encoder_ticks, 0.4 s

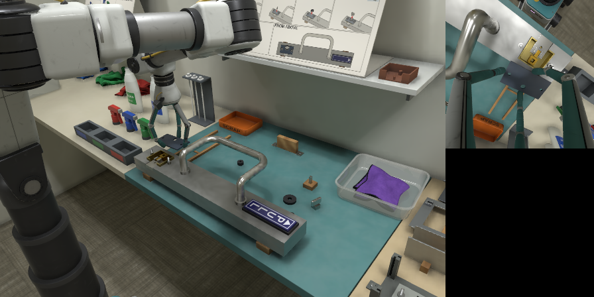R joints 85 19 -111 110 76 -71 5, 469 44 104, 1 0 -100, -1 100 0, 67, tips 0 -43 199, 33 20 201, -33 20 201. Torso joints 452. Base. Camera -146 -763 672, 61 59 -52, 66 -75 -8
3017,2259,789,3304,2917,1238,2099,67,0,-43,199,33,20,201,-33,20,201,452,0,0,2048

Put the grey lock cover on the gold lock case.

3012,2282,779,3425,2875,1216,2229,52,0,-41,199,17,16,198,-17,17,199,452,0,0,2048
